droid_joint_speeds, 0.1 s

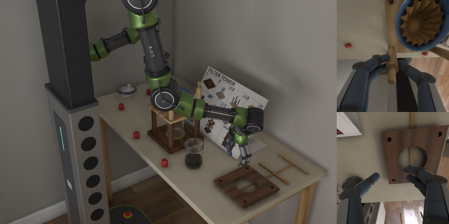R joints 37 5 74 32 -104 54, 402 -392 112, 0 0 -100, 0 -100 0, 58, tips 0 -38 145, 12 37 146, -12 37 146. L joints -20 -20 130 38 -98 112, 298 73 297, 0 2 -100, -13 -99 -2, 14, tips 0 17 145, 12 -15 146, -12 -15 146. Torso joints 824. Base. Camera -596 -1386 1170, 48 71 -52, 83 -56 0

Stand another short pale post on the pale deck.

[0.00, 0.00, 0.00, 0.00, 0.00, 0.00, 0.54, 0.000, 0.000, 0.000, 0.000, 0.000, 0.000, 0.000, 0.000, 0.000, -0.03, -0.01, -0.05, -0.01, 0.07, -0.02, 1.00, 0.000, 0.000, 0.000, 0.000, 0.000, 0.000, 0.000, 0.000, 0.000, 0.000, 0.000, 0.000, 0.00]
